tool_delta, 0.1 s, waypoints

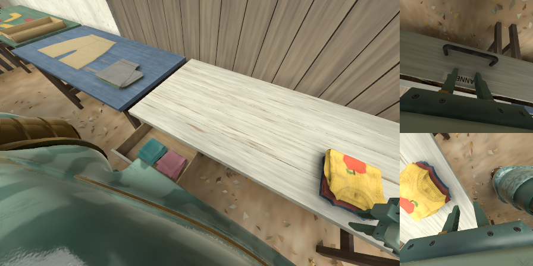R 432 431 5, 7 99 12, -73 13 -67, 32. L -305 650 200, 39 70 59, -85 3 53, 38. Base. Head 32 56. Camera 1373, 0 83 56, 100 0 0

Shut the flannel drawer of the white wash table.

R500499501500501500500 L465502538500500501501 B500499500 E499500
